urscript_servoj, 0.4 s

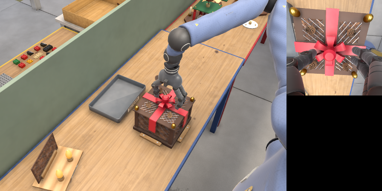R joints 127 50 -122 125 -75 17 -26, 620 -297 201, -1 0 -100, -99 -11 1, 95, tips 0 -60 176, 15 58 178, -15 58 178. Torso joints 636. Base. Camera 171 504 1161, 41 -56 -72, -79 -61 2
servoj([2.2115, 0.8788, -2.1324, 2.1823, -1.3119, 0.2952, -0.4517])
rq_move(95)
set_thumb([0.000, -0.060, 0.176])
set_index([0.015, 0.058, 0.178])
set_middle([-0.015, 0.058, 0.178])
set_torso([0.636])
set_base([0.000, 0.000, 0.0000])

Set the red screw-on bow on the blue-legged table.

servoj([2.2325, 0.8766, -2.1356, 2.1790, -1.3141, 0.3147, -0.4550])
rq_move(96)
set_base([0.000, 0.000, 0.0003])
